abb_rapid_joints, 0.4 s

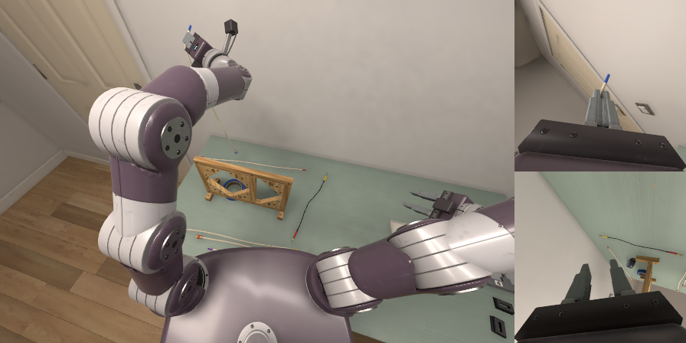R joints 78 36 -4 112 -125 -64 -4, 295 -509 275, 69 30 -65, -70 49 -52, 36. L joints -20 18 5 89 70 -64 70, 618 186 614, 78 62 12, 47 -46 -75, 4. Torso joints 754. Base. Head 0 54. Camera 15 -2 821, 59 0 -81, 0 -100 0
T_ROB_R: MoveAbsJ [78.4,36.2,-4.1,111.9,-124.7,-64.1,-3.6], vmax, fine, tool0;
T_ROB_R: g_MoveTo 35.9;
T_ROB_L: MoveAbsJ [-19.8,17.9,5.3,89.2,70.0,-63.9,69.9], vmax, fine, tool0;
T_ROB_L: g_MoveTo 4.1;
Set_torso [754.2];
Set_base [0.0,0.0,0.0];
Set_head [0.0,54.0];

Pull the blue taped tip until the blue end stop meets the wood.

T_ROB_R: MoveAbsJ [78.4,36.2,-4.1,112.0,-124.6,-64.1,-3.6], vmax, fine, tool0;
T_ROB_L: MoveAbsJ [-19.9,17.9,5.3,89.2,70.0,-63.9,69.9], vmax, fine, tool0;
T_ROB_L: g_MoveTo 0.0;
Set_base [-31.2,-23.1,14.4];
